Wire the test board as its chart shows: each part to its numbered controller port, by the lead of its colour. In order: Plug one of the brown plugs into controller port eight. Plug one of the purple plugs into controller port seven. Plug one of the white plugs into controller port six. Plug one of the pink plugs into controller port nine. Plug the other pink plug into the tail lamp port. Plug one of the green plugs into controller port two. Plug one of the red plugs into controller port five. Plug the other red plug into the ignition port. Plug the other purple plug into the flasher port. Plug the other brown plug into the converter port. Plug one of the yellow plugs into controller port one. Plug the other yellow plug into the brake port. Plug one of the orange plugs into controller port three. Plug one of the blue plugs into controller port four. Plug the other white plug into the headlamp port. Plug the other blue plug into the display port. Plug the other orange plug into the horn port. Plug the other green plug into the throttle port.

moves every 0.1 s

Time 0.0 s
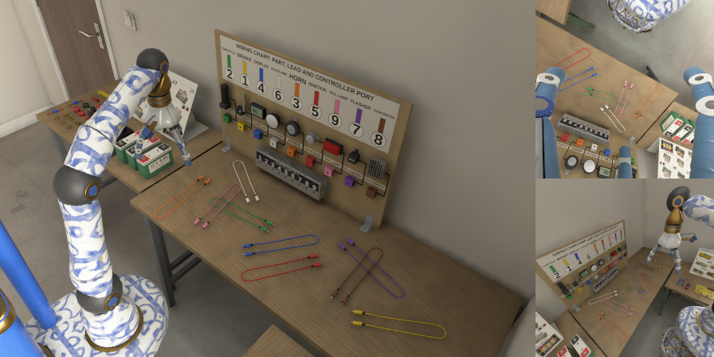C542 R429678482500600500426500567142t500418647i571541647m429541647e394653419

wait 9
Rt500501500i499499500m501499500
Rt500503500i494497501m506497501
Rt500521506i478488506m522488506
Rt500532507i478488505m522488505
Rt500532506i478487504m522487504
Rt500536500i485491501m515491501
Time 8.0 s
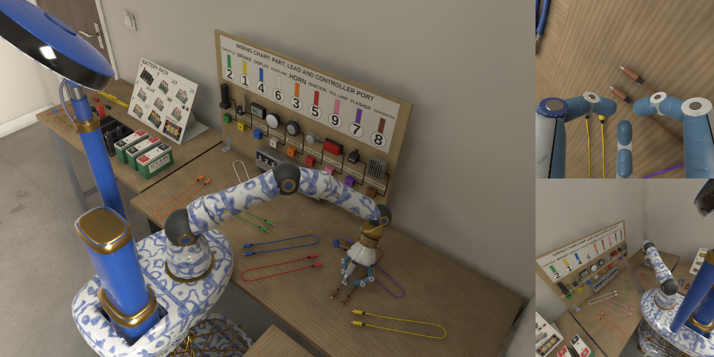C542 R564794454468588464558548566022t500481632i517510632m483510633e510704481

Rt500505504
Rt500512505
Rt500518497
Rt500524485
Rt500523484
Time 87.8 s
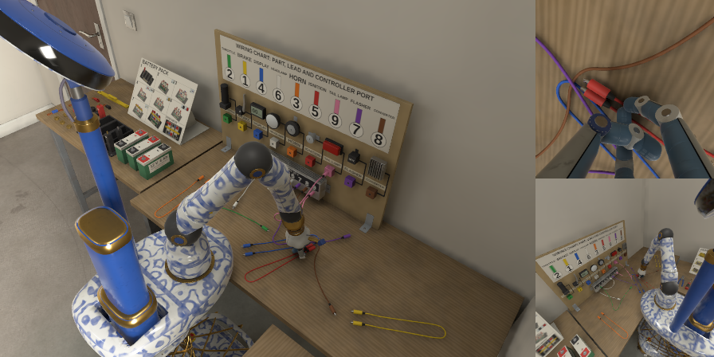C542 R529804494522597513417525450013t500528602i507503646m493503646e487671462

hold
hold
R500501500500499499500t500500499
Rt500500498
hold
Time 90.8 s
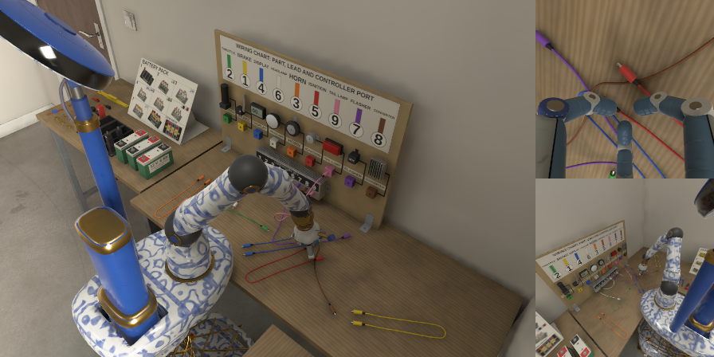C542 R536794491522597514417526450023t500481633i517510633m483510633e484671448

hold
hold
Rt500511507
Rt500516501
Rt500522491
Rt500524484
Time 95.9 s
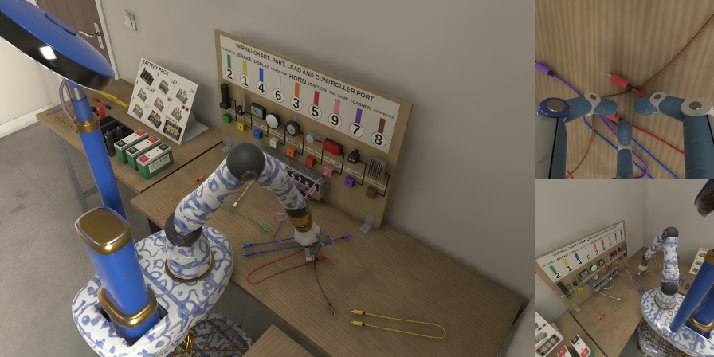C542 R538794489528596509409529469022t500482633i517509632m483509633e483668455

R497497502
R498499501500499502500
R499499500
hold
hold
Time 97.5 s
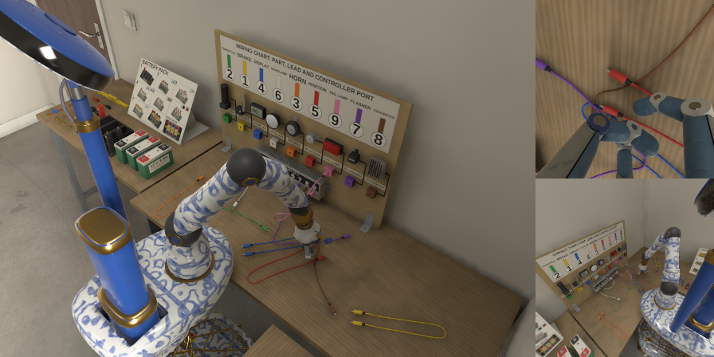C542 R537793490524597509409526469027t500527604i516509632m483509633e483669452

R509507500502499495500
R518513500503498490500
R515517502504497491500
R510513502504497492500e498501566
R512507500504497492500t500500501e495504566
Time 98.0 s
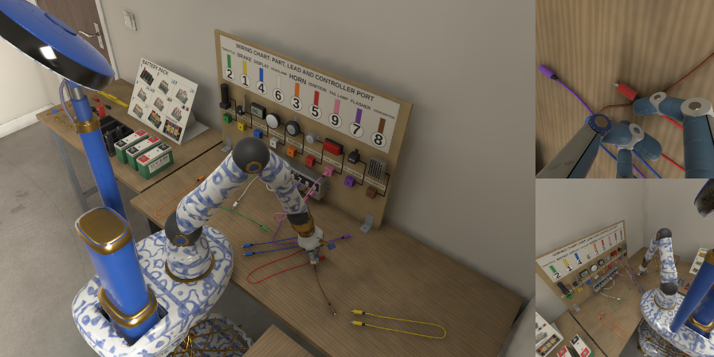C542 R542801490534593515413537467029t500529602i516510632m483509633e485670470

R518502500503498490500e498508551
R514505499502498492500
R510508499501499494500t500500499
R505511499t500499498
R501510499500500498500
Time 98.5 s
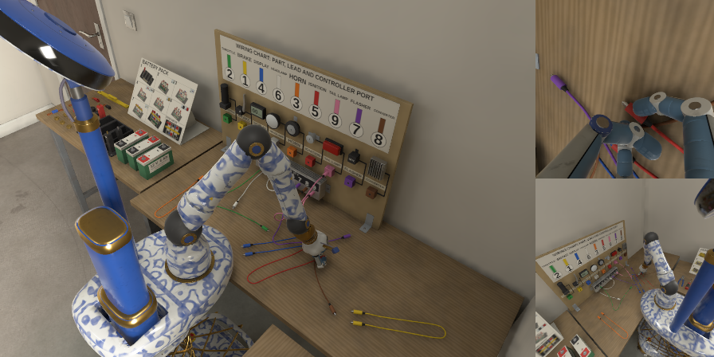C542 R549803490544588519419548466028t500529602i516510632m483509633e487675486

R500507500
R499504500
R498502499t500500501
R494501497t500501502
R491500496
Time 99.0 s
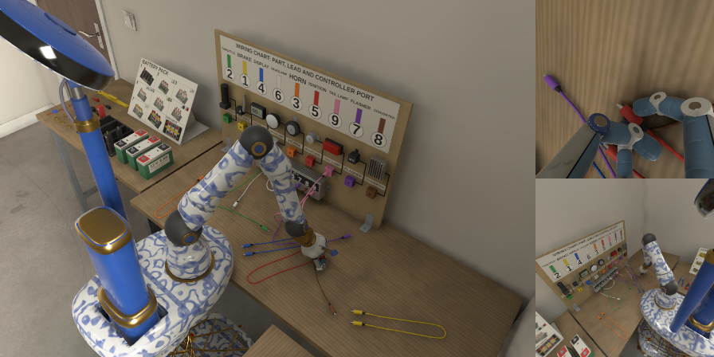C542 R548806490545587519420549466028t500528602i516510632m483509633e488677489

R491500496
R493500497
R495500498t500500499
R497500498t500499498
R498500499
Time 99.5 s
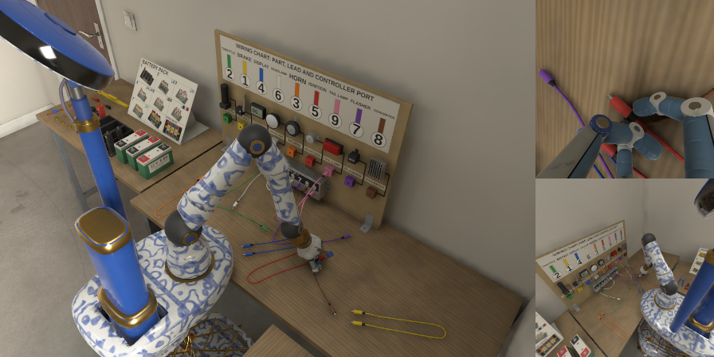C542 R545806488545587519420549466028t500529602i516510632m483509633e487676489

hold
hold
Rt500500501i496498501m504498501
Rt500501502i492495502m509495502
Ri490494499m510494499
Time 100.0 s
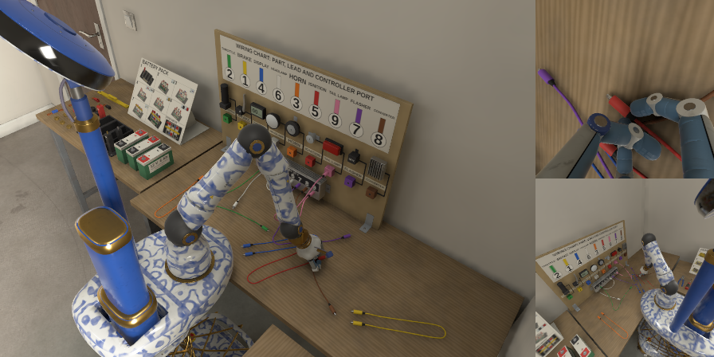C542 R544806488545587519420549466021t500528602i512507634m488507634e487676489

Ri489493496m512494496
Ri488493493m513493493
Rt500500499i486494492m514494491
Rt500499498i486496491
Ri486498491m514498491
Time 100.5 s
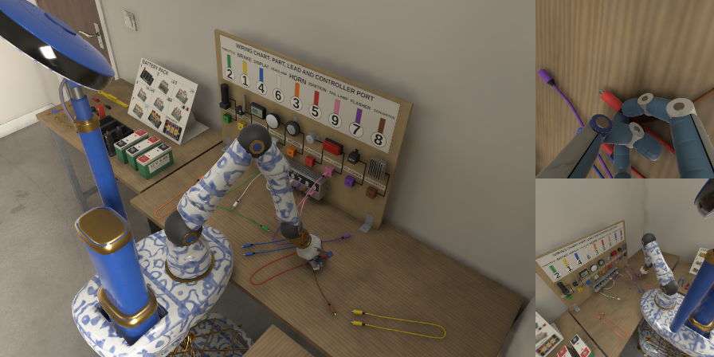C542 R544806488545587519420549466015t500528601i509500634m491500633e487676489

hold
hold
Re498501506
Re495505519
Re493510531
Re491514537
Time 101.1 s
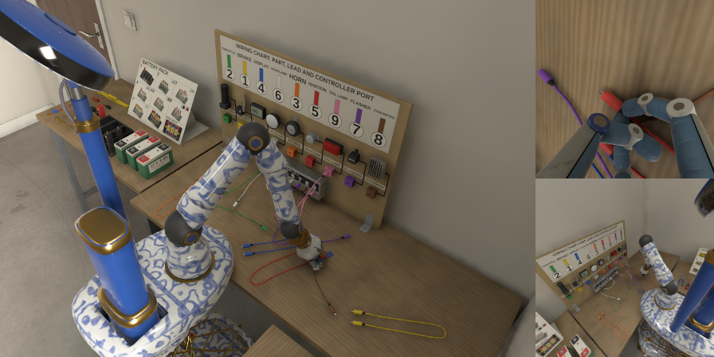C542 R544806488545587519420549466014t500528601i509500634m491500633e486678496

Re490518540
Re488522542
R500497500e487521538
R500486501e485504519
R499474501e481482498
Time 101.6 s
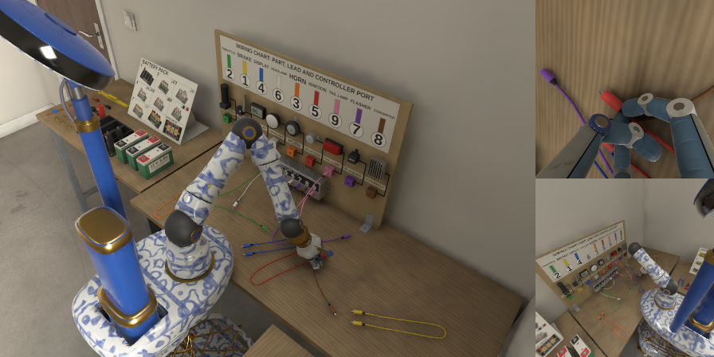C542 R544805488545587519420549466014t500528601i509500634m491500634e480686513

R497459502499499500500e473463481
R494449505499498500500e463454470
R490445508499498500500e455453464
R486446510498497500500e451458461
R482448515497496500500e447464461
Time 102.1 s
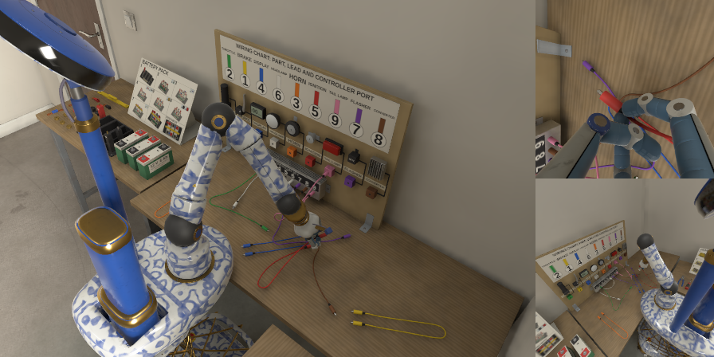C542 R540778491545587519421549462014t500528601i509500633m492500633e459664499

R478453518497496500500e447474466
R475462520497496500500e451484477
R473471521497496500500e454494496
R470475525497495500500e448505518
R465475531497494499500e439515529
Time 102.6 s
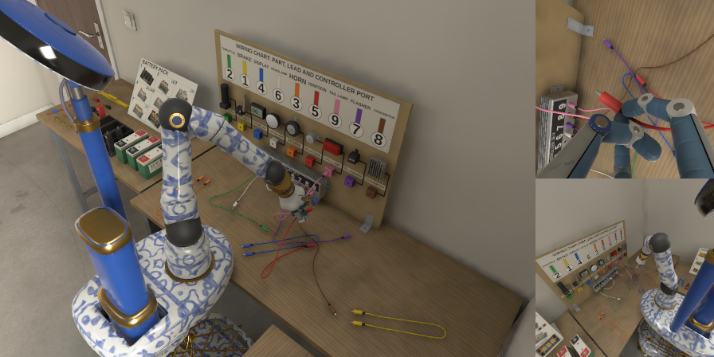C542 R527759502544588518425547454014t500528601i509500633m492500633e432657492

R460477535496493499500e436521529
R459482538496493499500e438524523
R461489541496493499500e446526517
R463495544496492498500e453526512
R465502546496492498500e462524509
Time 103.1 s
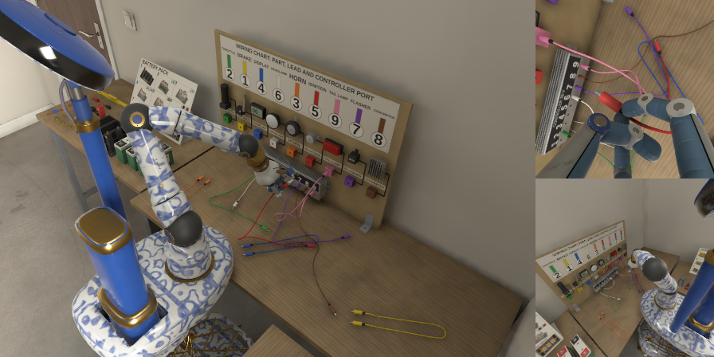C542 R507751523545588517433546442014t500528601i509500633m492500633e402670504

R467510547496492498500
R472517548496492499500
R476523548497492499500
R482529546497493498500
R489534544498494498500
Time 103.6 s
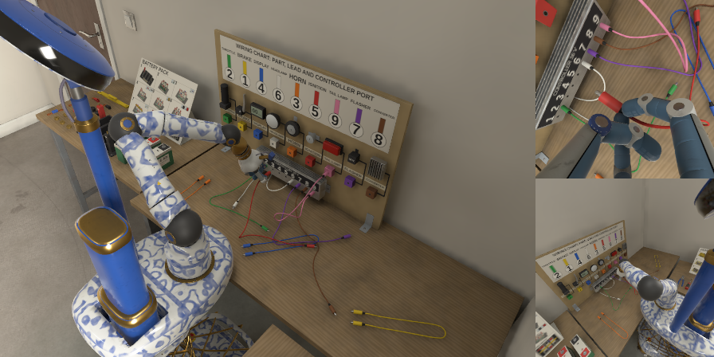C542 R494761548546587516442543430014t500528601i509500633m492500633e391682511

R497540540498494499500
R507544535499495499500
R516545532500496499500
R523542531500497499500
R526536529e529526533
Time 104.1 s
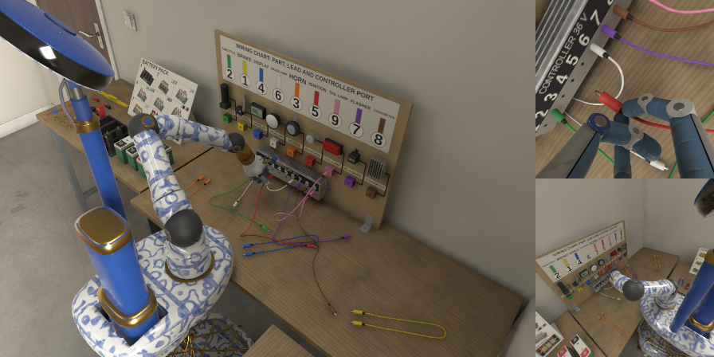C542 R499783566546587516448542425014t500528601i509500633m492500633e401693528

R525528525
R521520520
R515513513
R509507507
R504503503
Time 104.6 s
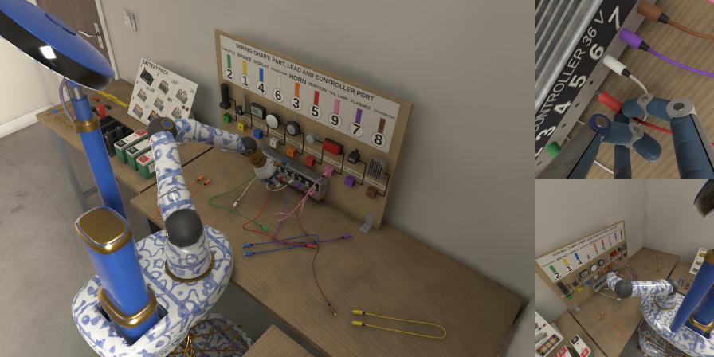C542 R508793575546587517449542425014t500528601i509500633m492500633e410702537

hold
hold
hold
R502500502497501503500
R503500504493502506500
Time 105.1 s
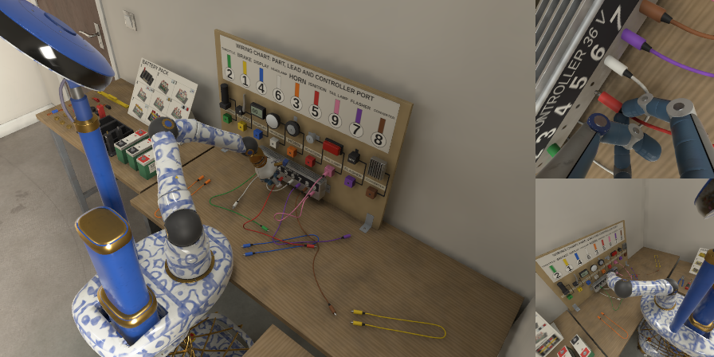C542 R509793575545588516448540425014t500528601i509500633m492500633e411703538

R504500504491503507500
R504500504492503507500
R505500504495502505500
R505500504498500502500
R504500504
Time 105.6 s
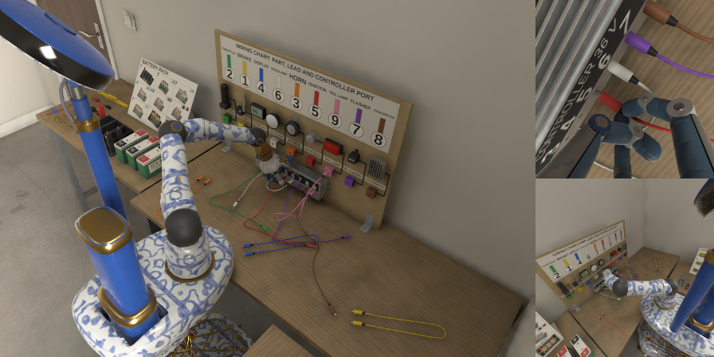C542 R511793577537593504442527423014t500528601i509500633m492500633e417708541

R503499504
hold
hold
hold
R502500502501500499500
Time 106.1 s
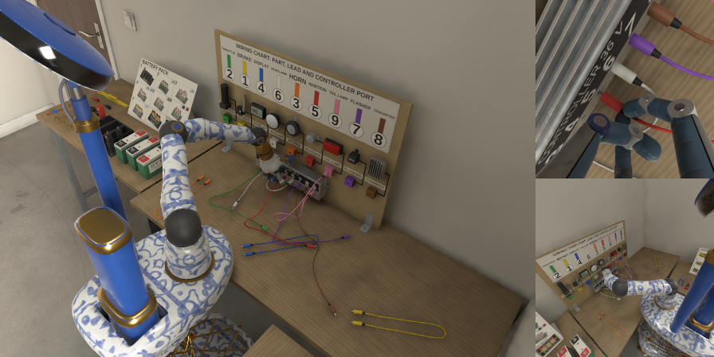C542 R511793578537593504442526423014t500528601i509502634m492502634e418708542

R503500503502500498500
R505500505503499498500
R506499507504499497500
R507499508504499497500
R507499509503499497500
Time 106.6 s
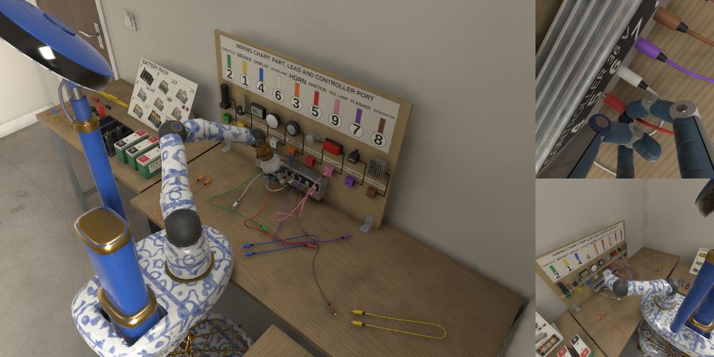C542 R512793580540591509444532424017t500528601i509506635m492507635e417708541

R507499507502499498500
hold
R504500504t500501502
R504500504501500499500
hold
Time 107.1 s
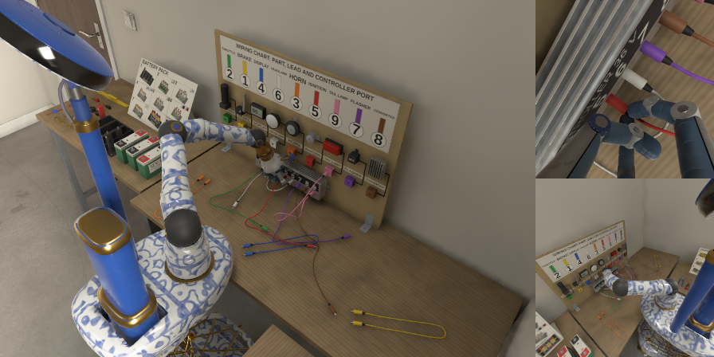C542 R513793580541590511445534424018t500529603i509508635m492508635e418708541

hold
R501498500t500489513i496495497m503495497
R496495496t500461529i501498497m498497497
R490488490501500501500t500458527i507501496m492501496
R484481483501500503500t500468515i509504496m490504496
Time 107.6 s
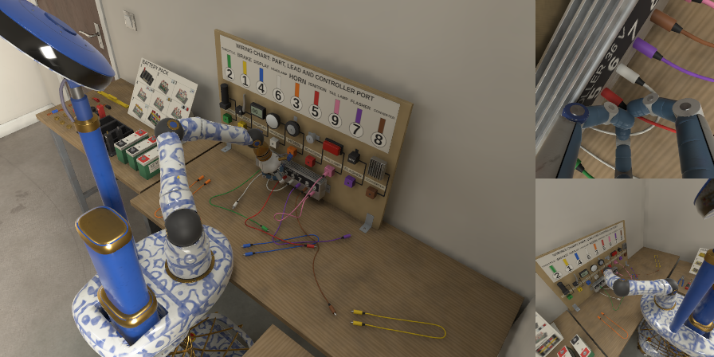C542 R510789578541590512445535424006t500495629i513506632m487505632e415705539

R481471478502501506500t500478507i506505498m494505498
R479464474503501510500t500490502i503503501m497503501
R479458474504501512500e498459473
R482456476504501513500t500499501m501501501e501462472
R486460481503500511500
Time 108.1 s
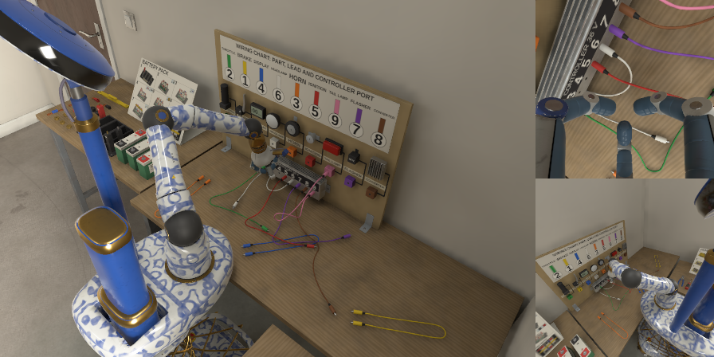C542 R500770566525595518439530427023t500480633i517510632m483510632e412685527

R490466485502500509500i499500500
R493476490501500506500
R496484493500500504500
R498492496
hold
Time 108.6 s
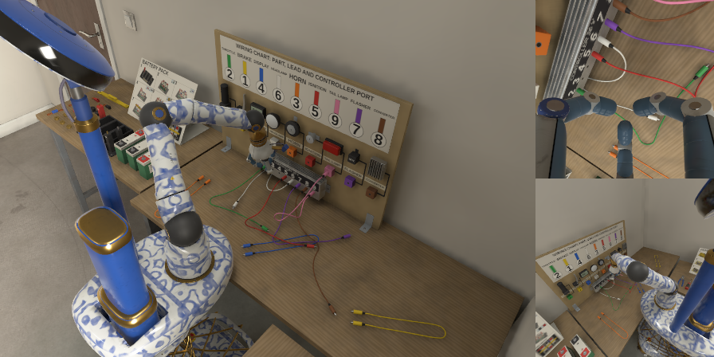C542 R497760562518596520437527427022t500481633i516510632m484510632e413677519

hold
hold
R506501490500504500500
R514503479501508499500
R523505465501514499500
R529507456502520498500
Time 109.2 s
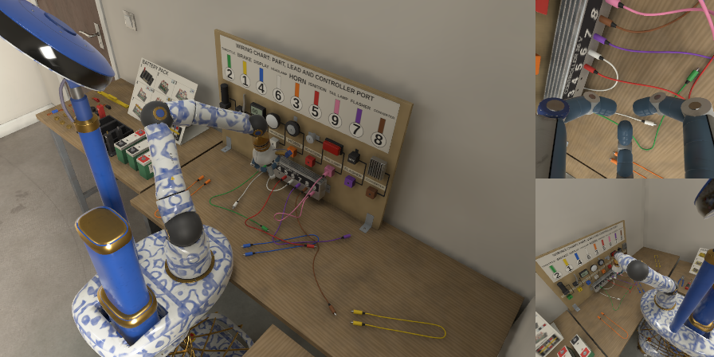C542 R502761554521596519429528435022t500481633i516510632m484510632e414676519

R532509451502525498500
R532509450501527497500e509509512
R532510451501529497500
R531512451500529496500
R531515451500528497500
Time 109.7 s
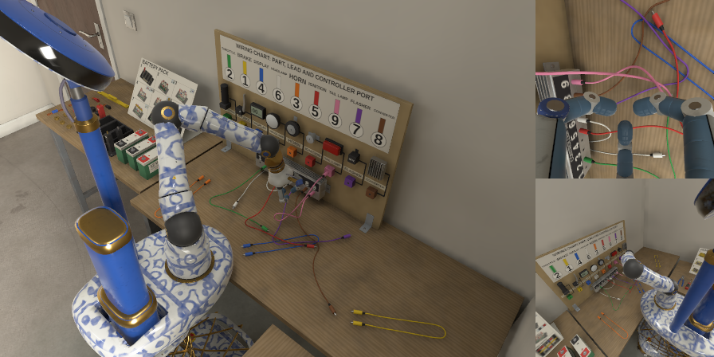C542 R518767527532594509409533476022t500481633i516510632m484510632e421679524

R530517453500525497500
R525519461499520497500
R518520471499515497500
R509519483499510498500
R504515493500506499500
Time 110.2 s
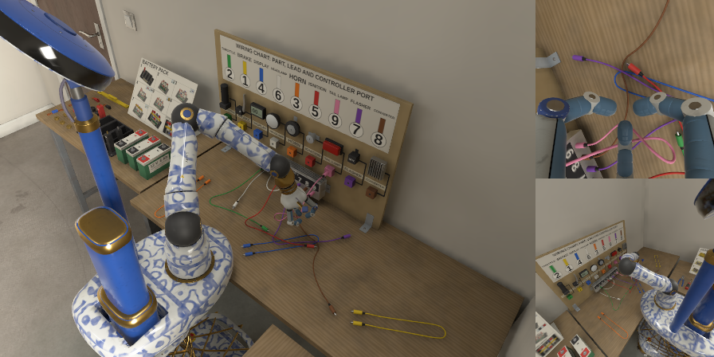C542 R529777509537593497407537507022t500481633i516510632m484510632e434685530

R501508499
hold
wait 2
R500500500
Rt500506503
Rt500513504
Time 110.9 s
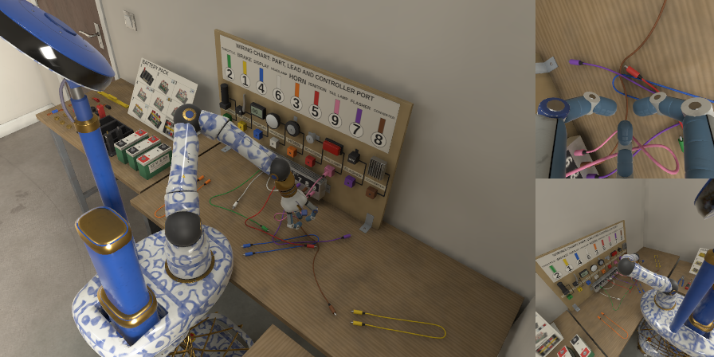C542 R530779508537593497408537509021t500482633i516510632m484510632e435686531

Rt500519495
Rt500524485
Rt500523483
Rt500521481
Rt500518481
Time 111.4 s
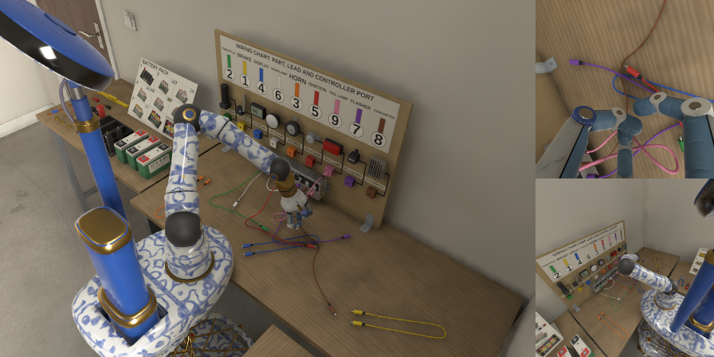C542 R530779508537593497408537509019t500515618i516510632m484510632e435686531

Rt500514483
Rt500508490
hold
hold
R500506500e501505504
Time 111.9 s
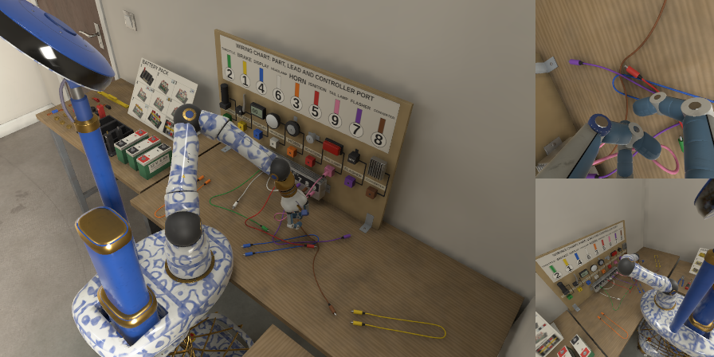C542 R530779508537593497408537509028t500528602i516510632m484510632e435686531

R500514499
R500523500499499499500
R500528500
R500528499500500500500
R500523500
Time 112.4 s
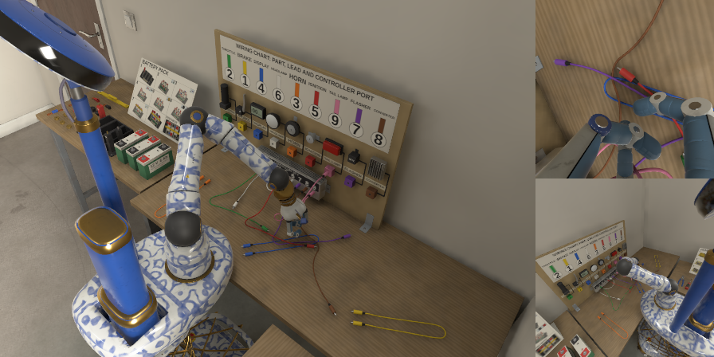C542 R530791508537593496408538508028t500528602i516510632m484510632e440690534

R500515500t500500499
R500509500
R500505500
hold
hold
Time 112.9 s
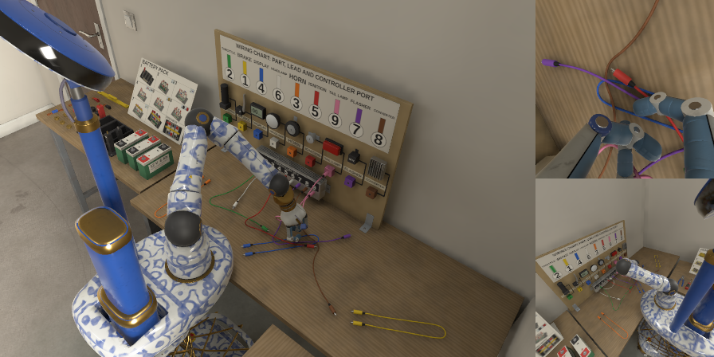C542 R530796508537593496408537508028t500528601i516510632m484510632e442692535

Rt500500501
R500501499500500499500
R505506494500500496500t500500501
R510512489500501493500e508513507
R513515486500502492500
R511516486499502492500t500500499
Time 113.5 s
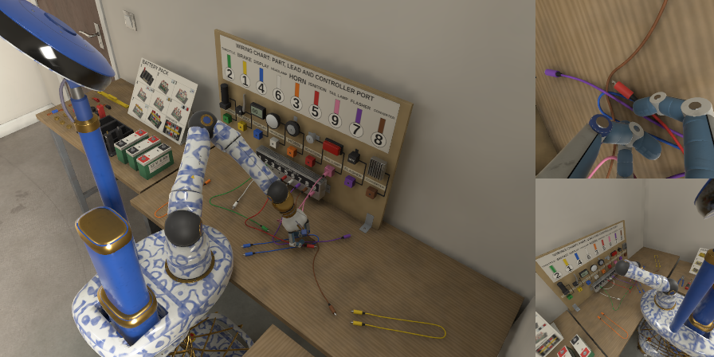C542 R533800504544590496411545510028t500528602i516510632m484510632e445697537

R507514491
R503512497500500498500
R501509499
R500506500
Rt500500501
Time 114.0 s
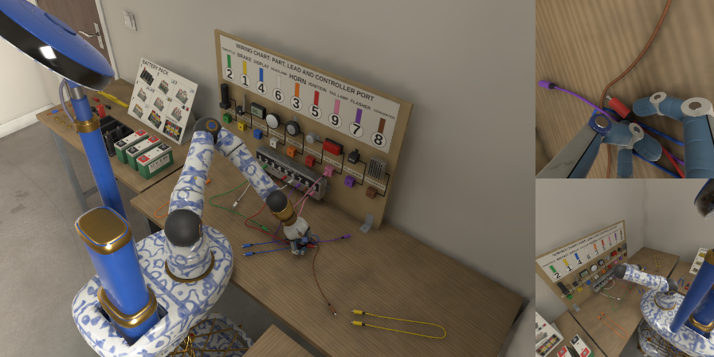C542 R535806502548588495413548510028t500528601i516510632m484510632e447705541

R500501500
R500501500
hold
hold
Rt500500499
